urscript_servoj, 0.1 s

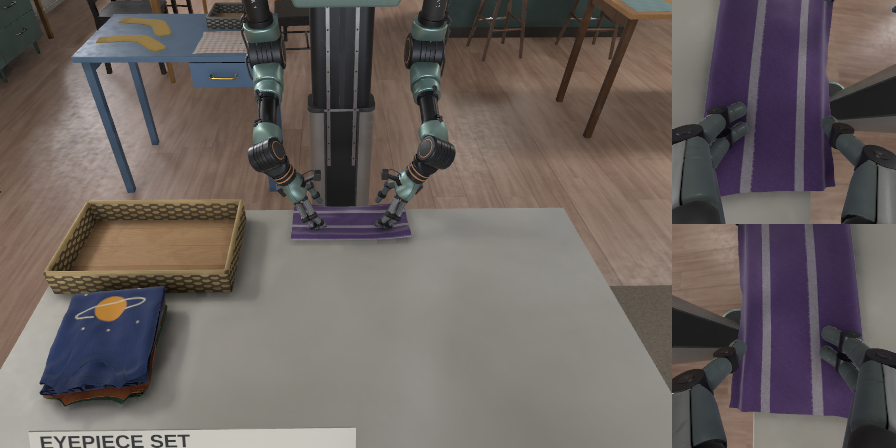R joints -18 -6 87 27 -76 -8, 265 -78 27, -8 52 -85, 100 -1 -10, 79, tips 0 -49 145, 12 47 147, -12 47 146. L joints -17 -4 86 29 -77 -8, 268 93 28, -9 -52 -85, -99 1 10, 79, tips 0 49 145, 12 -47 147, -12 -47 146. Torso joints 932. Base. Camera 1281 -74 872, -75 3 -66, 4 100 0
servoj([-0.3108, -0.1002, 1.5097, 0.4666, -1.3317, -0.1323]) # right
rq_move(95) # right
set_thumb([0.000, -0.049, 0.145]) # right
set_index([0.012, 0.047, 0.147]) # right
set_middle([-0.012, 0.047, 0.146]) # right
servoj([-0.2961, -0.0628, 1.5034, 0.4984, -1.3504, -0.1447]) # left
rq_move(96) # left
set_thumb([0.000, 0.049, 0.145]) # left
set_index([0.012, -0.047, 0.147]) # left
set_middle([-0.012, -0.047, 0.146]) # left
set_torso([0.932])
set_base([0.000, 0.000, 0.0000])

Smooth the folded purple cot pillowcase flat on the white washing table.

servoj([-0.2531, -0.0954, 1.4644, 0.4657, -1.3777, -0.0972]) # right
rq_move(91) # right
set_middle([-0.012, 0.051, 0.147]) # right
servoj([-0.2376, -0.0625, 1.4574, 0.4909, -1.4010, -0.1091]) # left
rq_move(90) # left
set_thumb([0.000, 0.049, 0.146]) # left
set_index([0.012, -0.048, 0.147]) # left
set_middle([-0.012, -0.052, 0.146]) # left
set_base([0.000, 0.000, 0.0001])
